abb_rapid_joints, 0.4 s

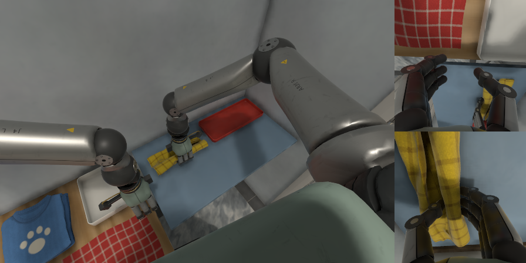R joints 89 22 -120 93 -59 -3 -30, 504 -120 19, 0 0 -100, -98 -18 0, 23, tips 0 -35 146, 23 6 148, 0 5 148, -23 5 148. L joints 96 18 -117 123 -65 -9 21, 363 64 89, 0 0 -100, 99 16 0, 50, tips 0 35 145, 23 -33 147, 0 -33 147, -23 -33 147. Torso joints 785. Base. Head -23 52. Camera 122 -29 704, 56 -24 -79, -39 -92 0
T_ROB_R: MoveAbsJ [88.5,21.9,-120.2,92.6,-59.4,-2.6,-29.9], vmax, fine, tool0;
T_ROB_R: g_MoveTo 23.2;
T_ROB_R: Set_thumb [0.0,-35.4,145.9];
T_ROB_R: Set_index [23.0,6.3,148.2];
T_ROB_R: Set_middle [0.0,5.5,148.2];
T_ROB_R: Set_ring [-23.0,4.6,148.2];
T_ROB_L: MoveAbsJ [96.1,17.5,-117.4,122.5,-65.2,-8.7,21.0], vmax, fine, tool0;
T_ROB_L: g_MoveTo 49.7;
T_ROB_L: Set_thumb [0.0,34.7,144.8];
T_ROB_L: Set_index [23.0,-32.7,146.9];
T_ROB_L: Set_middle [0.0,-32.6,146.8];
T_ROB_L: Set_ring [-23.0,-32.6,146.6];
Set_torso [784.9];
Set_base [0.0,0.0,0.0];
Set_head [-22.9,52.2];

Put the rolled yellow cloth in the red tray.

T_ROB_R: MoveAbsJ [88.1,21.6,-120.4,92.0,-59.2,-2.7,-30.0], vmax, fine, tool0;
T_ROB_R: g_MoveTo 6.1;
T_ROB_R: Set_thumb [0.0,-12.3,139.6];
T_ROB_R: Set_index [23.0,-3.8,142.5];
T_ROB_R: Set_middle [0.0,-5.7,142.6];
T_ROB_R: Set_ring [-23.0,-6.6,142.5];
T_ROB_L: MoveAbsJ [96.1,17.5,-117.3,122.6,-65.2,-8.7,21.0], vmax, fine, tool0;
T_ROB_L: g_MoveTo 49.8;
T_ROB_L: Set_thumb [0.0,35.0,144.7];
T_ROB_L: Set_index [23.0,-32.5,146.9];
T_ROB_L: Set_middle [0.0,-32.7,146.7];
T_ROB_L: Set_ring [-23.0,-32.7,146.5];
Set_base [0.2,0.1,0.0];
